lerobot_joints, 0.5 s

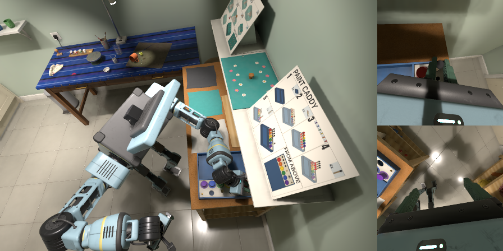R joints 8 131 37 105 126 -84 35, 469 -334 233, 0 0 -100, 0 -100 0, 110. L joints 110 2 -67 65 25 -90 66, 732 37 112, 68 20 -70, 25 -97 -4, 17. Torso joints 305. Base. Camera 672 -261 1127, -35 41 -84, 87 48 -12
{"right_j1.pos": 7.5, "right_j2.pos": 130.9, "right_j3.pos": 36.7, "right_j4.pos": 105.2, "right_j5.pos": 125.7, "right_j6.pos": -84.1, "right_j7.pos": 35.4, "right_grip.pos": 100, "left_j1.pos": 110.3, "left_j2.pos": 1.8, "left_j3.pos": -66.8, "left_j4.pos": 65.5, "left_j5.pos": 24.6, "left_j6.pos": -89.6, "left_j7.pos": 66.2, "left_grip.pos": 15, "t1.pos": 304.7, "forward.pos": 0.0, "left.pos": 0.0, "turn_left.pos": 0.0}

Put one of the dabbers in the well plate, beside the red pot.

{"right_j1.pos": 7.5, "right_j2.pos": 130.9, "right_j3.pos": 36.7, "right_j4.pos": 105.2, "right_j5.pos": 125.7, "right_j6.pos": -84.1, "right_j7.pos": 35.4, "right_grip.pos": 100, "left_j1.pos": 109.4, "left_j2.pos": 1.9, "left_j3.pos": -67.1, "left_j4.pos": 65.4, "left_j5.pos": 24.0, "left_j6.pos": -88.9, "left_j7.pos": 66.6, "left_grip.pos": 11, "t1.pos": 304.7, "forward.pos": 0.0, "left.pos": 0.0, "turn_left.pos": 0.0}
